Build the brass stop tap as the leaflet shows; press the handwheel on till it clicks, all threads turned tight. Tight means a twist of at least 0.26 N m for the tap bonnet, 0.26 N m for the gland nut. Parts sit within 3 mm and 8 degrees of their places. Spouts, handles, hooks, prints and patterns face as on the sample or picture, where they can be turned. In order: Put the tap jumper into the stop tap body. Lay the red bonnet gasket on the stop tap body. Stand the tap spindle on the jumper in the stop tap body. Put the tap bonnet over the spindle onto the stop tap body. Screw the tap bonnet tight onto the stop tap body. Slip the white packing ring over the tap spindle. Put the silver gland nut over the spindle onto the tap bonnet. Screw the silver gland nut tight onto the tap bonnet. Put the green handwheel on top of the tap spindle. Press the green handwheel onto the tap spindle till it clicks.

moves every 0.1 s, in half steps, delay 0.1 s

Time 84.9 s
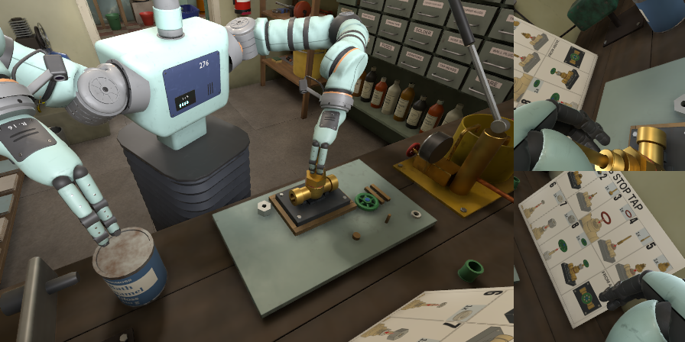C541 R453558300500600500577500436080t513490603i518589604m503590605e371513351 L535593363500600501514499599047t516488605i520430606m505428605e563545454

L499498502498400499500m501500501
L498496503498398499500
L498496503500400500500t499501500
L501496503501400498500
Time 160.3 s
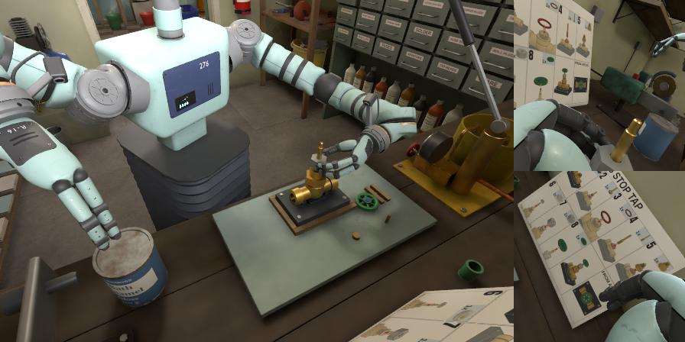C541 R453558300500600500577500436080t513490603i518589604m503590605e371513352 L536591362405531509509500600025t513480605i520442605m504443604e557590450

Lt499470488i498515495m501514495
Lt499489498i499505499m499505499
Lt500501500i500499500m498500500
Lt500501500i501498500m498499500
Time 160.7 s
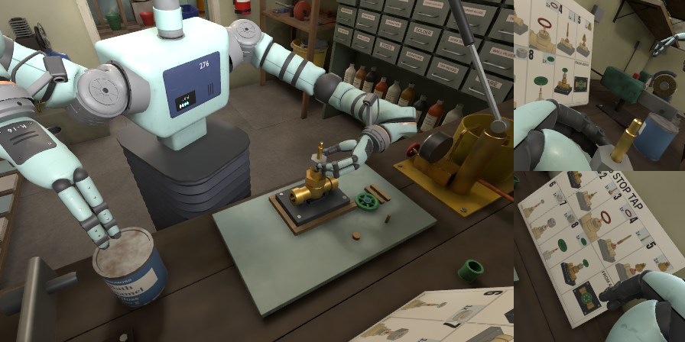C541 R453558300500600500577500436080t513490603i518589604m503590605e371513352 L536591362405531509510500600028t513482605i519442605m504443605e557590450

Lt500501499i501498500m499498500
Lt500501499i500498500m499497500
Lt500506499i500495500m500494500
Lt500509499i500489500m501488500
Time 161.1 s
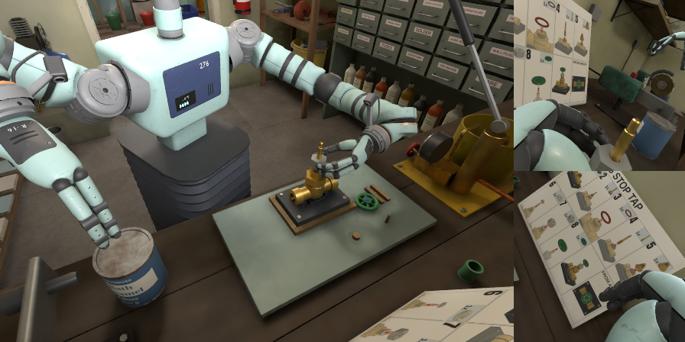C541 R453558300500600500577500436080t513490603i518589604m503590605e371513352 L536591362406531511511500599034t513485604i519438605m503439605e557590449

Lt500506500i500489500
Li500495500m502496500
Lt500500501i500502500m501501500
hold
Lt500499500
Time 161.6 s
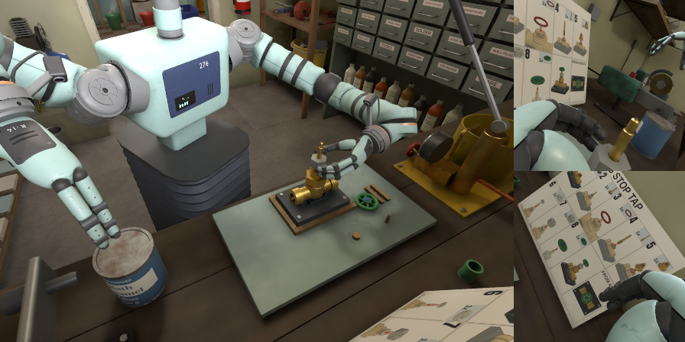C541 R453558300500600500577500436080t513490603i518589604m503590605e371513352 L536591362406531511512500599047t513490604i520430605m505431605e557590449

hold
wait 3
L501498503
L502500501
hold
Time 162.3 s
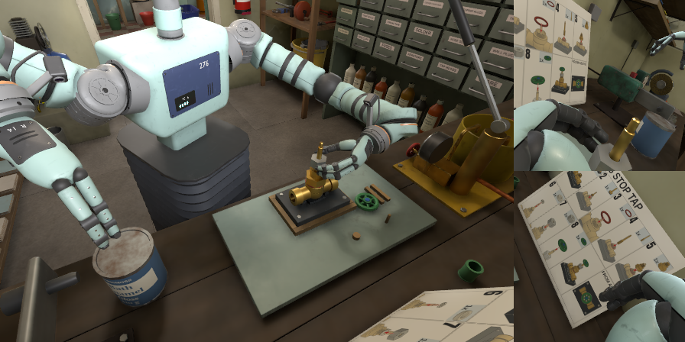C541 R453558300500600500577500436080t513490603i518589604m503590605e371513352 L536592362406531511512500599045t513490604i520432605m505432605e557589449

L498496503
hold
L500496504500498500500
L500498504500490500500e497516512
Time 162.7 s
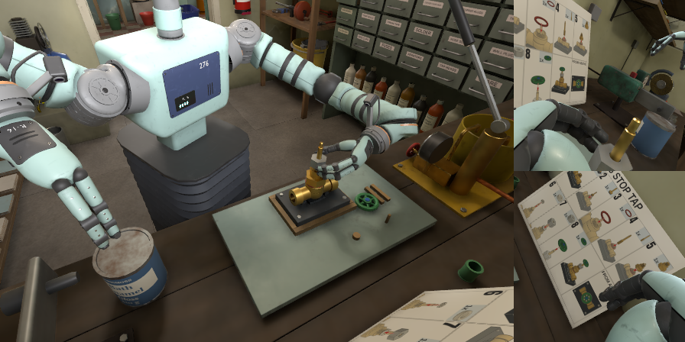C541 R453558300500600500577500436080t513490603i518589604m503590605e371513352 L536591362406531510511500599045t513490604i520432605m505432605e557590449

L499498506500482500500e496530526
L499496509500472500500
L501496510500468500500
L501496510497470501500
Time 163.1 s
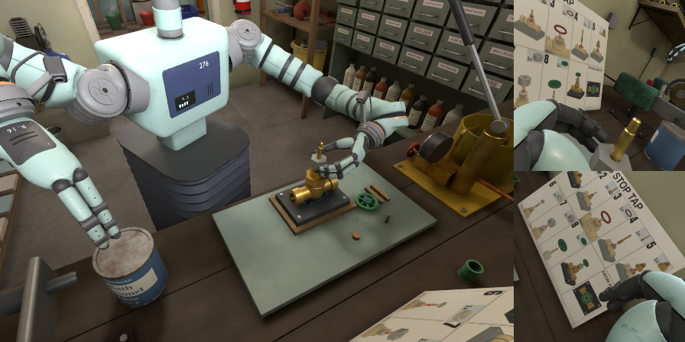C541 R453558300500600500577500436080t513490603i518589604m503590605e371513352 L536591362405531492492500600045t513490604i520432605m505432605e557596458

L500498507497476501500
L500498504500488500500
hold
hold
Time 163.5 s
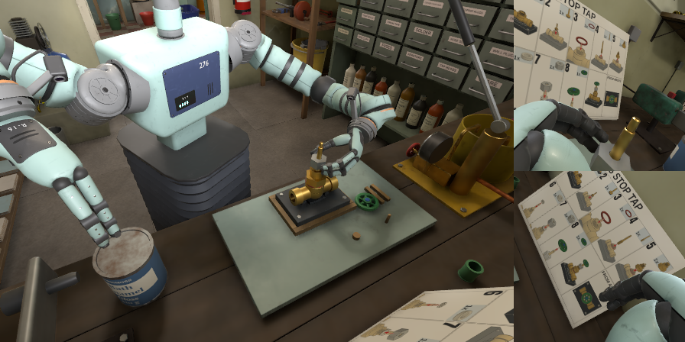C541 R453558300500600500577500436080t513490603i518589604m503590605e371513352 L536591363407531482481500598045t513490604i520432605m505432605e558598463

hold
L499498502t500497500i500503500m501502500
Lt500495500i500505500m501504500
Lm500504500
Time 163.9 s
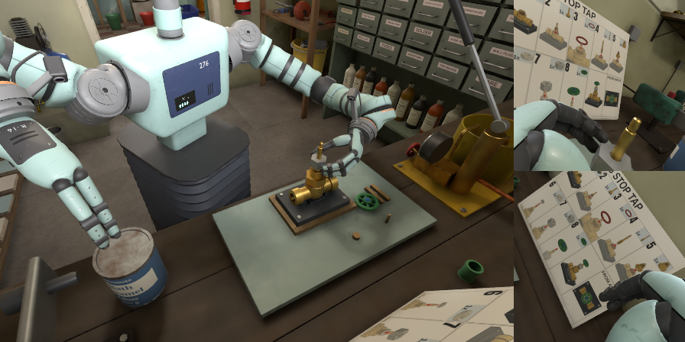C541 R453558300500600500577500436080t513490603i518589604m503590605e371513352 L536592362407531482481500598041t513487604i520434605m506433605e558598463

L499496502500502500500t500496500i500505500m500504500
Lt500496500i500504500m500504500
L499498502500502500500t500496500i500504500m500504500
L499498502500504500500t500496500i500504500m500504500
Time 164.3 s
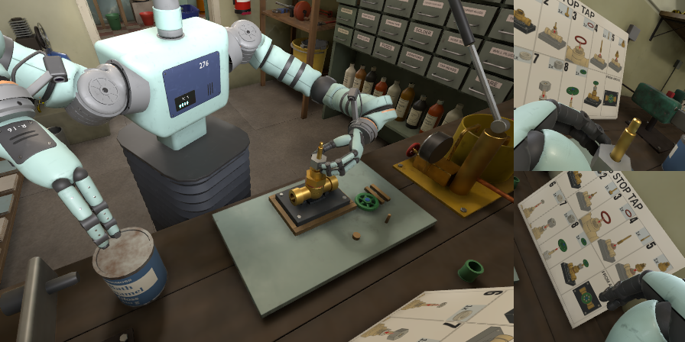C541 R453558300500600500577500436080t513490603i518589604m503590605e371513352 L536592362406531483482500598031t513483604i520440605m505438605e558597462

L499496502500506500500t500496500i500504500m500504500
L500498500500514500500t500501500i500504500m500504500
L501498498500524500500i500499500m500502500
L498496499500530500500t501485496i500506498m500505498
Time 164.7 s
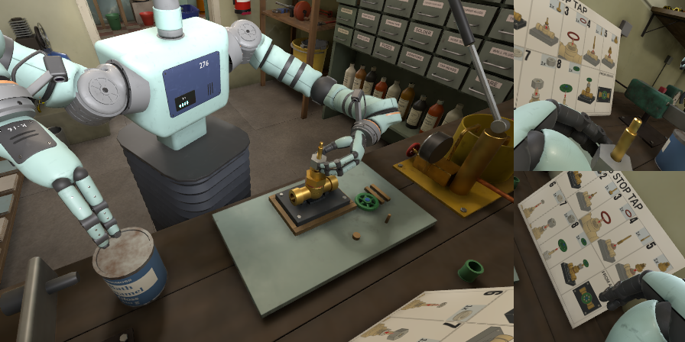C541 R453558300500600500577500436080t513490603i518589604m503590605e371513352 L537592362405531494493500600029t513483605i520441605m506442605e557595457

L498496499500530500500t502470490i499513496m499511496e488482443
L498496499498530499500t504461482i498519494m499516493e482486439
L498496499498528499500
L497496501500518500500t503461482i498519494m500516494
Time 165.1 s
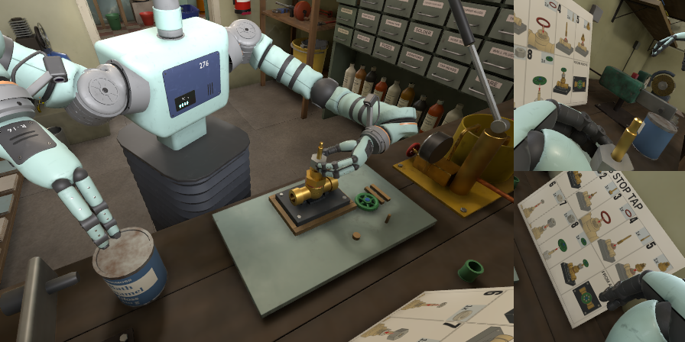C541 R453558300500600500577500436080t513490603i518589604m503590605e371513352 L537592362406531514515501599026t514481605i520442605m505443604e554592445

hold
hold
hold
Lt501469488i498514496m499511496
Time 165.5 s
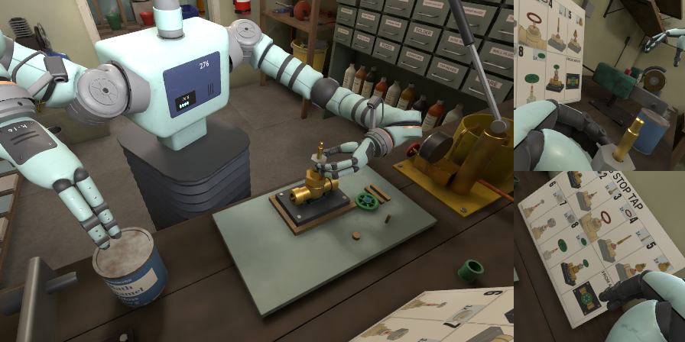C541 R453558300500600500577500436080t513490603i518589604m503590605e371513352 L537592361406531516516500599026t515482605i521443605m506443604e554591444

Lt500489498i499505499m500504499
Lt500501500i500499500m500499500
Lt500501500i500499500
Lt500501499i500498500m500498500
Lt500502499i500498500m500497500
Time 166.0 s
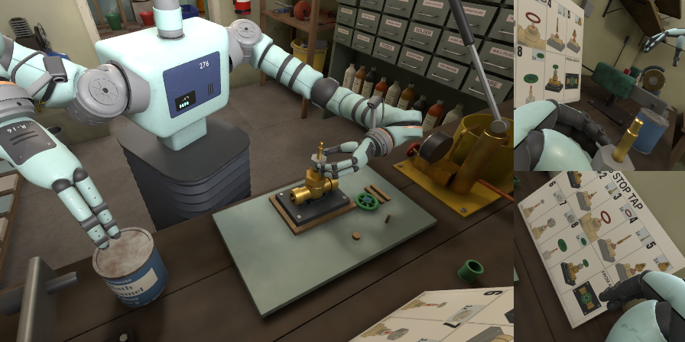C541 R453558300500600500577500436080t513490603i518589604m503590605e371513352 L537592362406531517518500598031t515485605i520440605m505442604e554591444

Lt500506499i500495500m500493500
Lt499508499i500489500m500488501
Lt499505500m500491501
Lt499501500i500496500m500497501
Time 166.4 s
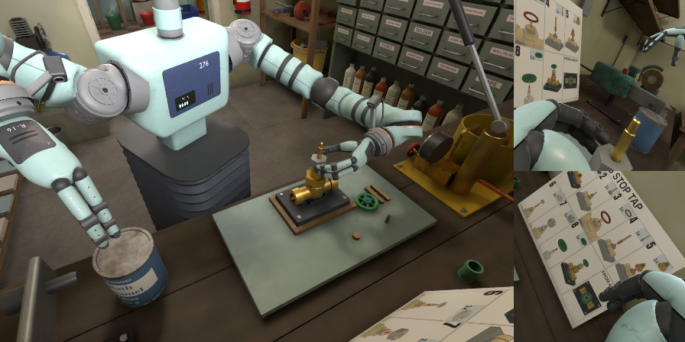C541 R453558300500600500577500436080t513490603i518589604m503590605e371513352 L536591362406531517518500598047t514491604i520431605m505432604e554591444

Li500501501
Lt499498500i500502500
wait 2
L500490504499500494500e495502492
L498484503497500489500e498498492
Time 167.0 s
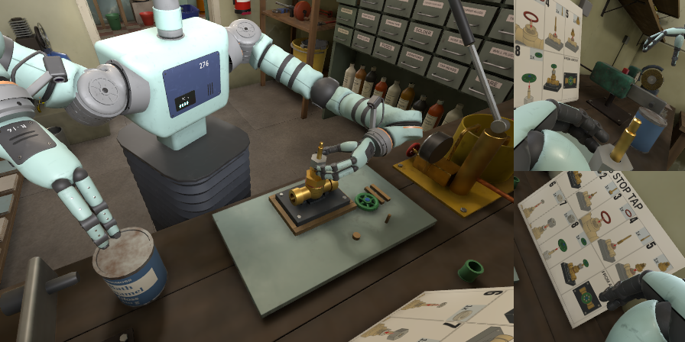C541 R453558300500600500577500436080t513490603i518589604m503590605e371513352 L536591362407532517518500598045t513489604i520432605m505432605e554591443

L496474502497500482500e501490494
L498464503495500473500e508480495
L497458505495500471500
L497458505493500470500
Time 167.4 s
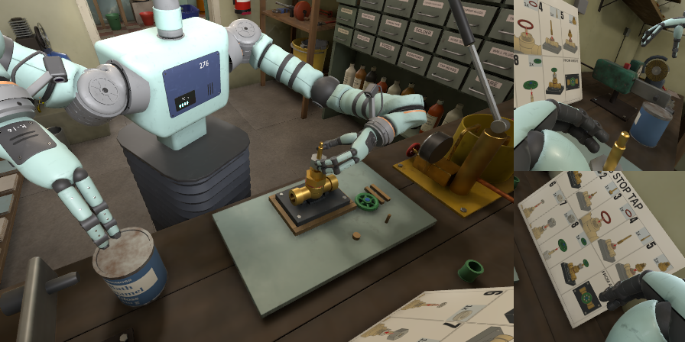C541 R453558300500600500577500436080t513490603i518589604m503590605e371513352 L536586362413547516518500598045t513489604i520432605m505432605e555587443

L497458505493500470500
L495458504495500471500
L495458504495500471500
L495460504494500472500
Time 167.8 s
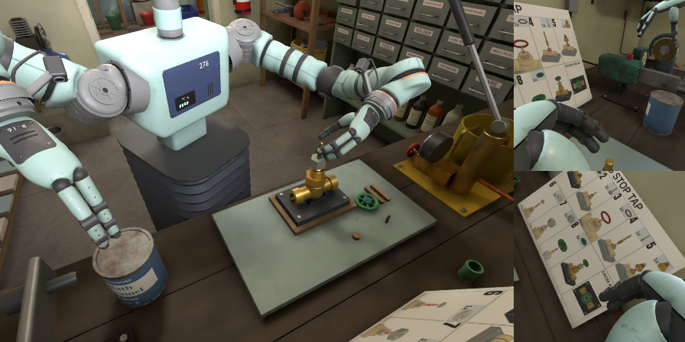C541 R453558300500600500577500436080t513490603i518589604m503590605e371513352 L536578362426566514518500598045t513489604i520432605m505432605e558579443

L497470505495500478500
L497480505497502486500
L498490503
hold
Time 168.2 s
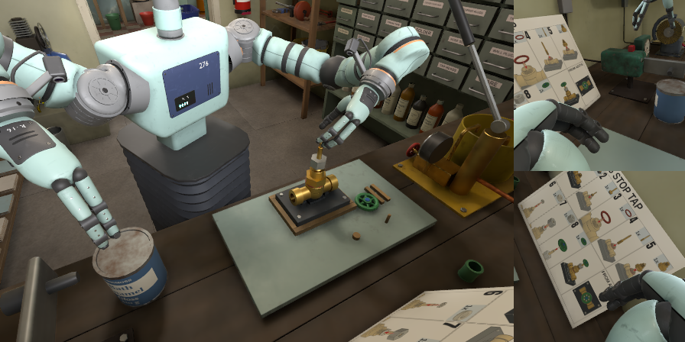C541 R453558300500600500577500436080t513490603i518589604m503590605e371513352 L535573362437576512519500598045t513489604i520432605m505432605e559575443

hold
L505502503499498497500t500505500i500495500m500494500
L511512505498496492500t500511500i500489500m500489500
L519524503497494486500t500513500i500488500m500487500
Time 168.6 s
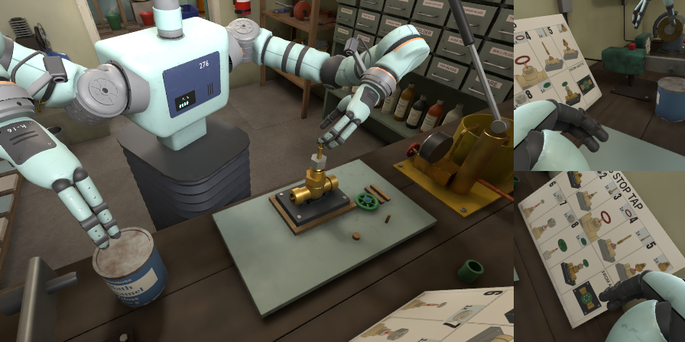C541 R453558300500600500577500436080t513490603i518589604m503590605e371513352 L537575362439578511518500598054t513494604i520427605m505427605e559575444

L529536502497492482500
L540550504497490475500
L545558504495488471500
L547562504496488469500
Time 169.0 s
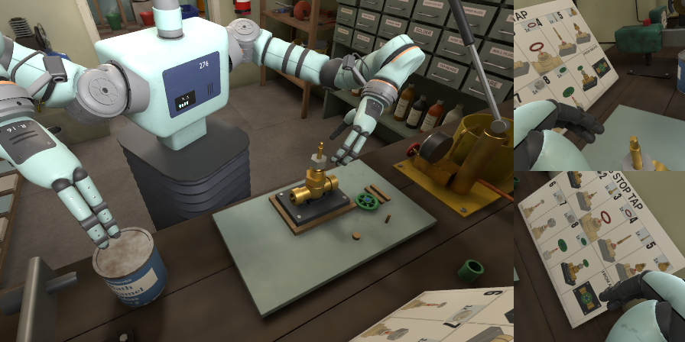C541 R453558300500600500577500436080t513490603i518589604m503590605e371513352 L545586362453588505510500599072t513503604i520419605m505419605e560580448

L548562502499488468500
L548562502499486468500
L547564504499486468500
L546564503500488467500e491534511
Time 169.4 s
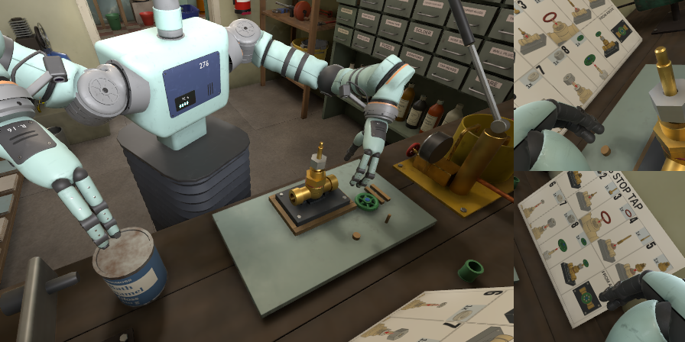C541 R453558300500600500577500436080t513490603i518589604m503590605e371513352 L557601362475597500500500600072t513503604i520419605m505418605e560586452

L545560500501488468500
L539552501501490472500
L534544502500492477500
L522530502501494484500
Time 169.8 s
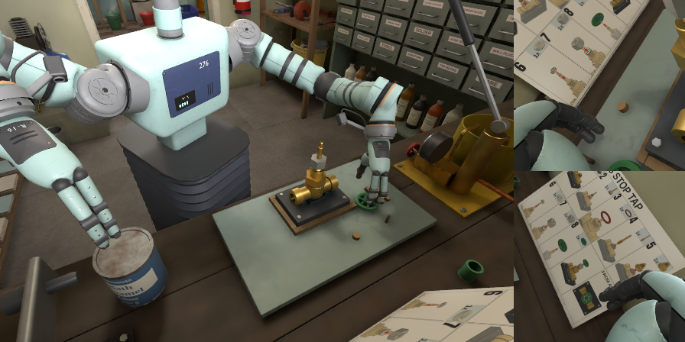C541 R453558300500600500577500436080t513490603i518589604m503590605e371512352 L567614361496600500493500600072t513503604i520419605m505418605e558591454

L512516503501496491500
L505504503
L501498503498498499500
hold
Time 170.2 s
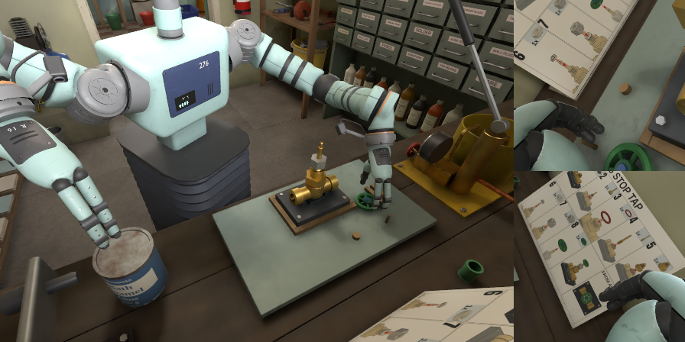C541 R453558300500600500577500436080t513490603i518589604m503590605e371512352 L569616361500600500490500600072t513503604i520419605m505418605e558593454

hold
L499504502
L499510502
L499518502
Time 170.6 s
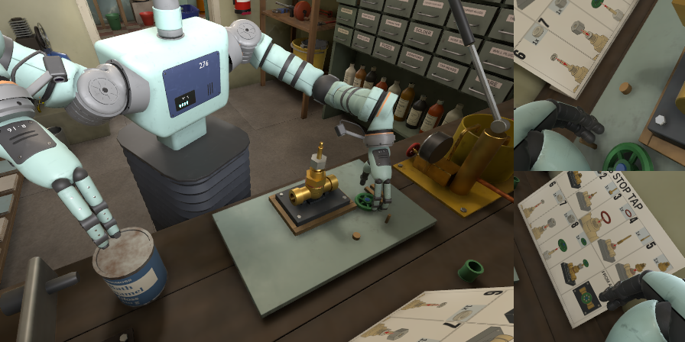C541 R453558300500600500577500436080t513490603i518589604m503590605e371512352 L569617361500600500490500599072t513503604i520419605m505418605e557593454

L498522503
L500518504
L501512503
L499506502
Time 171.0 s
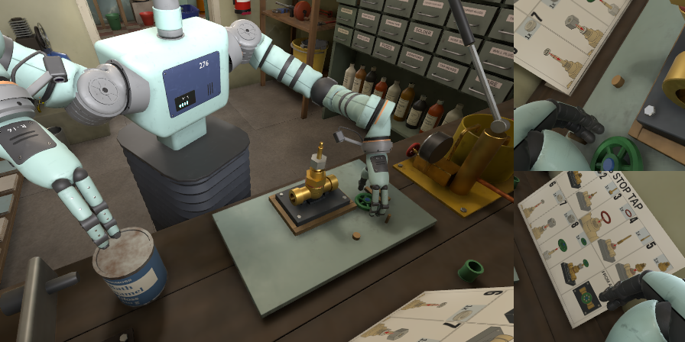C541 R453558300500600500577500436080t513490603i518589604m503590605e371512352 L569622361500600500490500600072t513503604i520419605m505418605e556596455

hold
hold
Lt500496500i500504500m500503500
Lt500493500i500507500m500506500
hold
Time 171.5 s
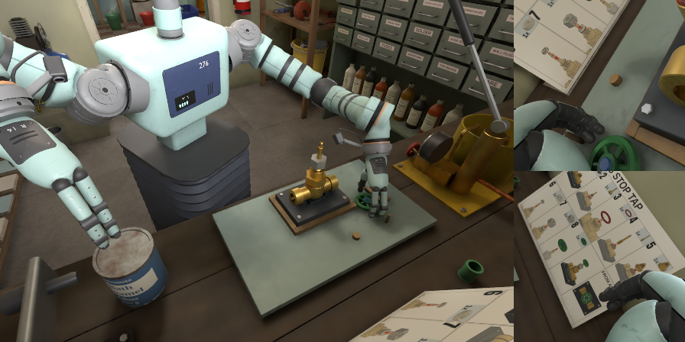C541 R453558300500600500577500436080t513490603i518589604m503590605e371512352 L569622361500600500490500600065t513500604i520423605m505421605e556596455

Lt500494500i500507500m500505500
Lt500494500i500506500m500505500
Lt500494500i500506500m500505500
Lt500499500i500501500m500505500
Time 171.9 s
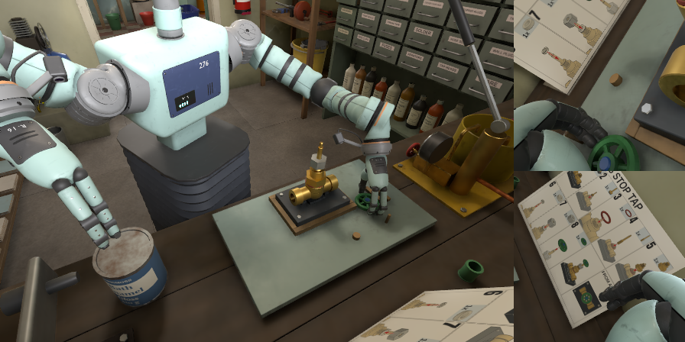C541 R453558300500600500577500436080t513490603i518589604m503590605e371512352 L569622361500600500490500600053t513494604i520429605m505428605e556596455

Lm500505500
Lt500498500i499501500m500500501
Lt500493500i499503500m500501500
Lt500488500i499505500m500503499
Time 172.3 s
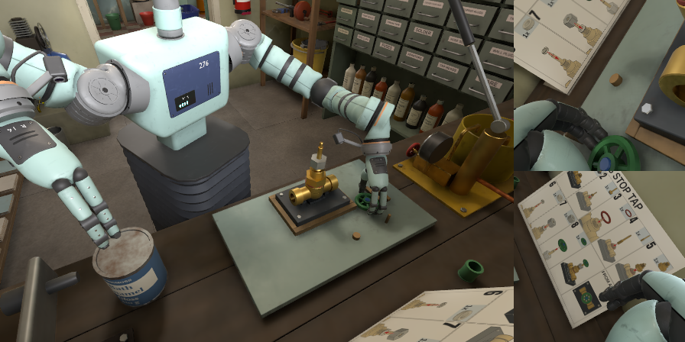C541 R453558300500600500577500436080t513490603i518589604m503590605e371512352 L569622361500600500490500600053t513494604i520429605m505429606e556596455

Lt501486500i500507500m500505499
hold
Lm500506499
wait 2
L500488504
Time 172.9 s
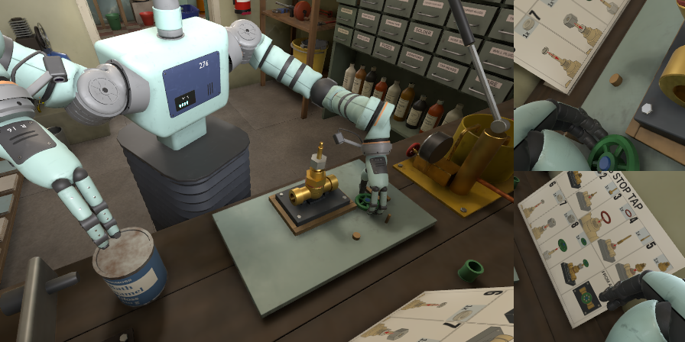C541 R453558300500600500577500436080t513490603i518589604m503590605e371512352 L569622361500600500490500600051t513493605i520429605m506429605e556596455

L498474503
L492452502
L485432502
L479420503500498500500
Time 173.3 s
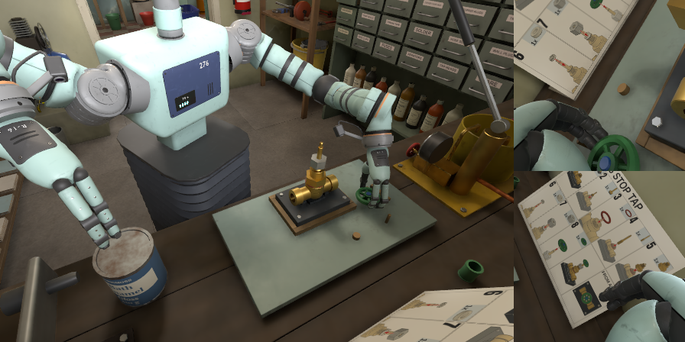C541 R453558300500600500577500436080t513490603i518589604m503590605e371512352 L567613361500600500490500599051t513493605i520429605m506429605e558591454

L475414503500496500500
L472412504
L472412504500498500500
L472412504500496500500e507452481
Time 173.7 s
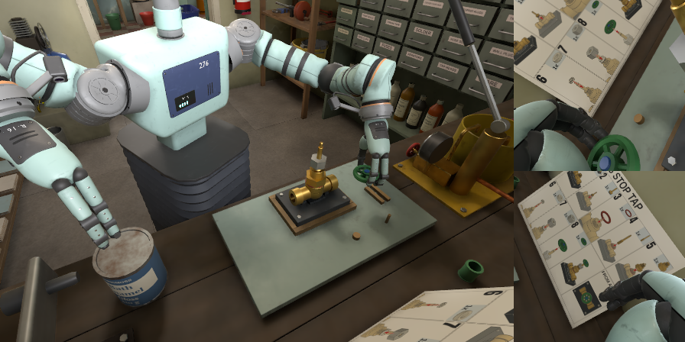C541 R453558300500600500577500436080t513490603i518589604m503590605e371512352 L561594361500600500488500599051t513493605i520429605m506429605e561580452

L470414502
L467414503500498500500
L463418503500496500500
L447434505500496500500
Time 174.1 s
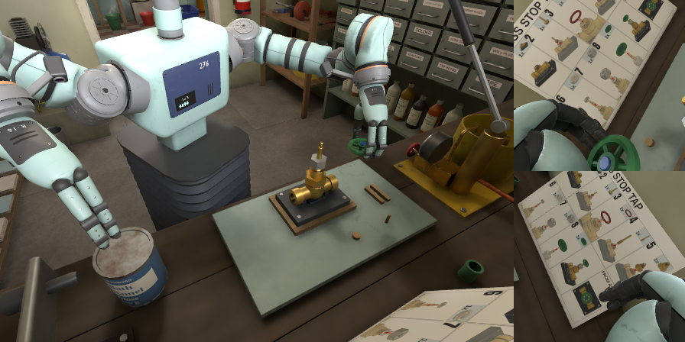C541 R453558300500600500577500436080t513490603i518589604m503590605e371513352 L554576361501600500485500599051t513493605i520429605m506429605e562568448

L431454504500496500500
L427480504499496502500
L431502504
L451510502502498501500
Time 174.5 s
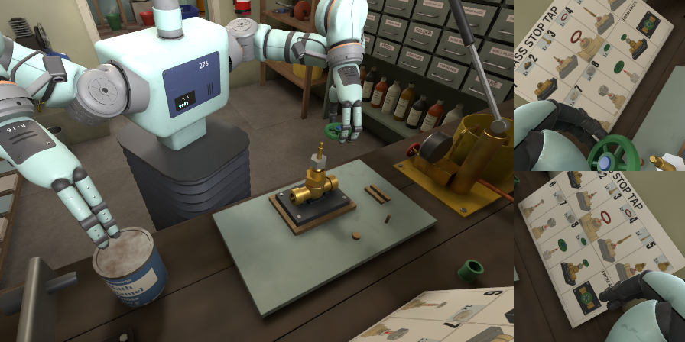C541 R453558300500600500577500436080t513490603i518589604m503590605e371513352 L539572361500600499482501598051t513493605i520429605m506429605e561562445

L472508504
L486502503
hold
hold
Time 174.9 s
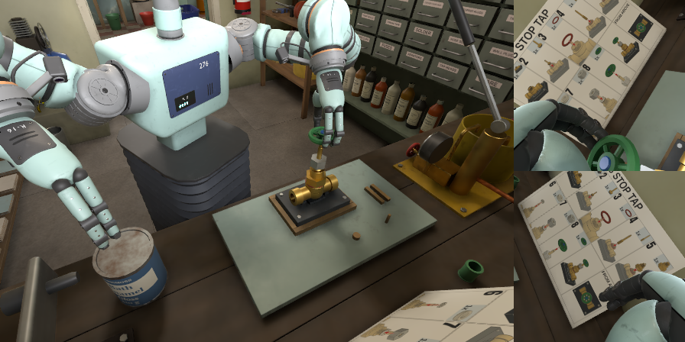C541 R453558300500600500577500436080t513490603i518589604m503590605e371513352 L535573361500600500481500598051t513493605i520429605m506429605e561562444

L500502504498502503500e498516499
L499508506e499522502
L500512504
L500512504
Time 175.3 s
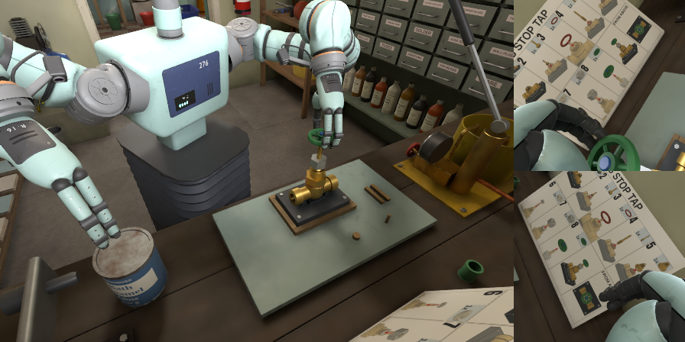C541 R453558300500600500577500436080t513490603i518589604m503590605e371512352 L535575362499600500482500598051t513493605i520429605m506429605e561565444

L500512504
L501510503
L499504502
hold
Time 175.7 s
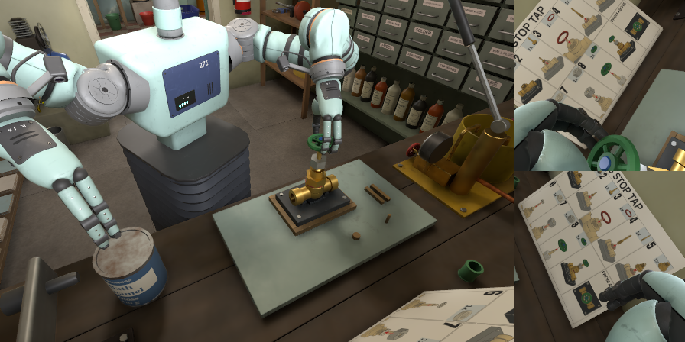C541 R453558300500600500577500436080t513490603i518589604m503590605e371512352 L535578362499600500482500598051t513493605i520430605m506430605e561567445

hold
Lt500491500i499505500m500504500
Lt500497500i500502500m500501500
Lt500501500i500499500m500499500
Lt500501500m500499500
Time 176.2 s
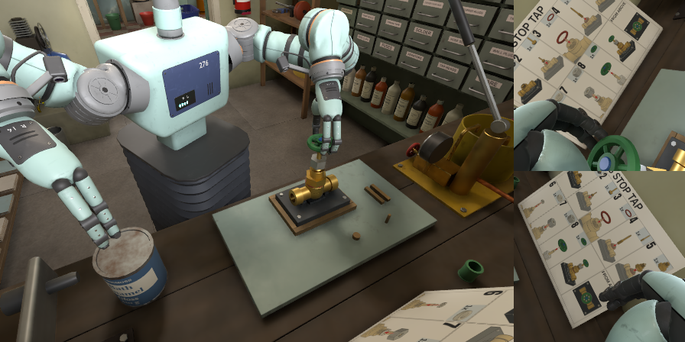C541 R453558300500600500577500436080t513490603i518589604m503590605e371512352 L535578362499600500482500598053t512494605i520429605m506429605e561567444

Lt500501500i500498500m500498500
Lt500502500i500497500m500497500
Lt501506500i500493500m500494500
Lm500494500
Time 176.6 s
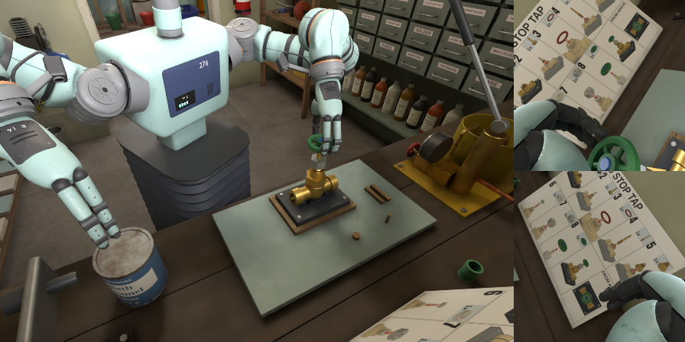C541 R453558300500600500577500436080t513490603i518589604m503590605e371512352 L535578362499600500482500598059t512497605i520425605m506425605e561567444

Lt500503500
hold
hold
L500490504
L500484504497500501500
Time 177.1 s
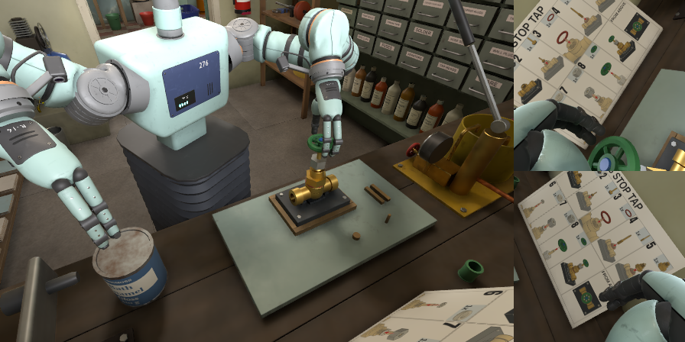C541 R453558300500600500577500436080t513490603i518589604m503590605e371512352 L535578362499600500482500598066t513500605i520421605m506421605e561566444

L500480507487500499500
L500480507477500495500
L499482509472500492500
L499484509472500492500
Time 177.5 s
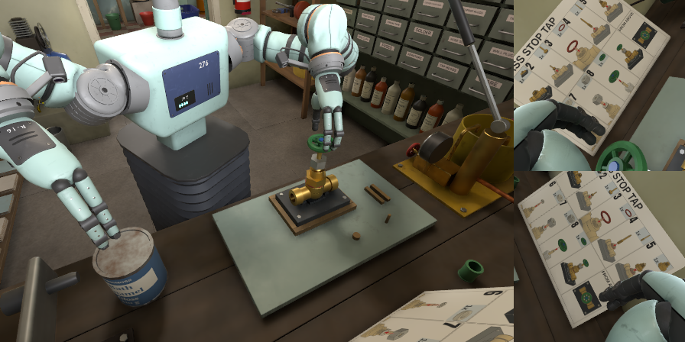C541 R453558300500600500577500436080t513490603i518589604m503590605e371512352 L535574362501599488482512598066t513500605i520421605m506421605e562570448

L499486506477500495500
L500490504485500498500
L500494504
L498498503497500501500
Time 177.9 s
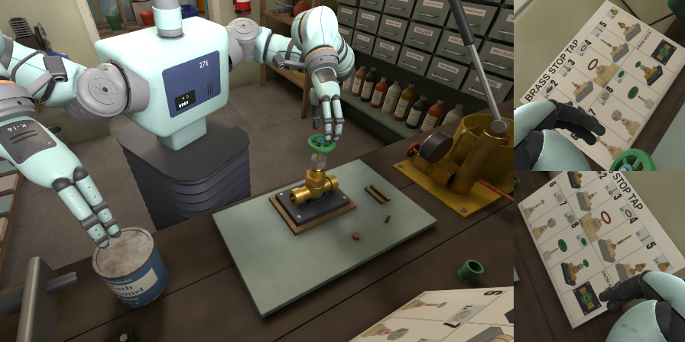C541 R453558300500600500577500436080t513490603i518589604m503590605e371512351 L535571362505596473483527595066t513500605i520421605m506421605e562574451

hold
hold
L501496503
Lt514493501i500492498m500497500
Lt538471495i501481494m500486500
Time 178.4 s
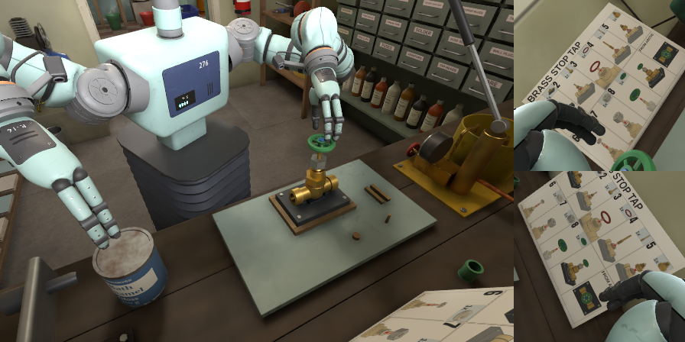C541 R453558300500600500577500436080t513490603i518589604m503590605e371512351 L535572362505596473483528595066t513500605i520421605m506421605e562574451

Lt548449481i501471487m499468494
Lt532434466i502469481m498462487
Lt500437462i501480486m498469485
Li500490491m499484489
